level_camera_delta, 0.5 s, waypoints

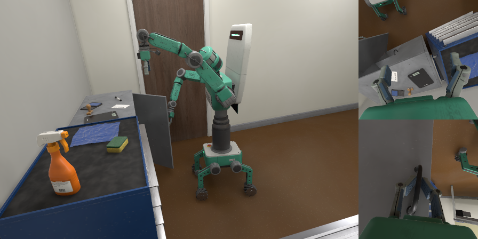R -185 882 1962, -26 81 -52, 90 1 -43, 12. L -213 236 1329, 0 100 0, 4 0 -100, 116. Base. Camera 1439, -3 39 92, 100 8 0

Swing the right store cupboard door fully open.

R538501620500495499489 L501499500 B500500500
